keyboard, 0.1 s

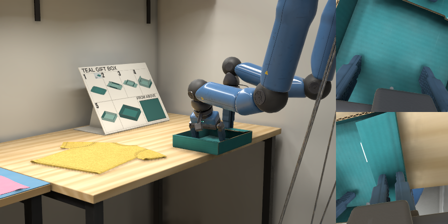R 232 354 1808, -5 100 -6, 62 8 78, 15. L 154 394 1716, 22 88 42, 89 0 -47, 93. Base. Camera 414, 0 17 99, 100 0 0

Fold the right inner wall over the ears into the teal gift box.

R> d1 w1
